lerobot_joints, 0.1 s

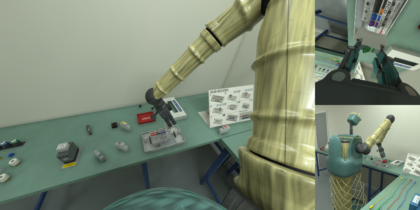R joints 145 22 26 129 -70 -64 -19, 555 -243 176, -2 -45 -89, 100 -3 -1, 43. Torso joints 674. Base. Camera 132 -26 675, 75 -23 -62, -30 -96 0
{"j1.pos": 145.0, "j2.pos": 21.6, "j3.pos": 25.7, "j4.pos": 129.3, "j5.pos": -69.9, "j6.pos": -63.8, "j7.pos": -19.2, "grip.pos": 39, "t1.pos": 674.3, "forward.pos": 0.0, "left.pos": 0.0, "turn_left.pos": 0.0}

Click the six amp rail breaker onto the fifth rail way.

{"j1.pos": 143.6, "j2.pos": 20.8, "j3.pos": 25.0, "j4.pos": 129.5, "j5.pos": -71.1, "j6.pos": -62.2, "j7.pos": -17.7, "grip.pos": 30, "t1.pos": 674.3, "forward.pos": 0.0, "left.pos": 0.0, "turn_left.pos": 0.0}
